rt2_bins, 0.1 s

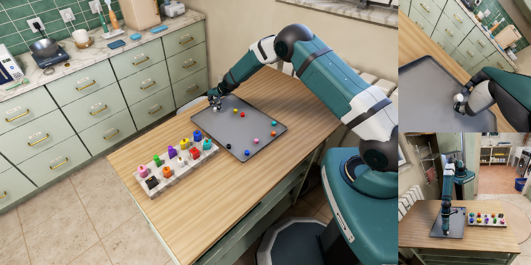R 466 -577 788, -3 -2 -100, 63 -78 0, 16, tips 15 25 124, 15 68 126, 6 43 74. Base. Camera 438 335 1550, 9 -69 -72, -100 -4 -9

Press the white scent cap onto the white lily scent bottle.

0 128 128 127 128 128 128 230 128 129 128 128 127 128 128 128 128 128 128 128
